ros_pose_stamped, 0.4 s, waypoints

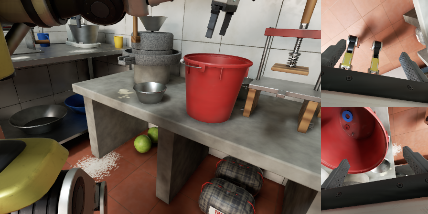R 320 -580 369, 18 11 -98, -68 73 -4, 110. L 402 -34 379, 0 0 -100, 0 -100 0, 110. Camera -351 -269 395, 90 -16 -42, -16 -99 3
right_pose: {position: {x: 0.3199, y: -0.5797, z: 0.3686}, orientation: {x: -0.368, y: 0.924, z: 0.018, w: 0.105}}
right_gripper: {position: 0.1100}
left_pose: {position: {x: 0.4024, y: -0.0343, z: 0.3792}, orientation: {x: 1.000, y: 0.001, z: 0.000, w: 0.000}}
left_gripper: {position: 0.1100}

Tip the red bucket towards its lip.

right_pose: {position: {x: 0.2827, y: -0.6382, z: 0.3522}, orientation: {x: -0.571, y: 0.802, z: 0.018, w: 0.177}}
left_pose: {position: {x: 0.4025, y: -0.0342, z: 0.3791}, orientation: {x: 1.000, y: 0.001, z: 0.000, w: 0.000}}
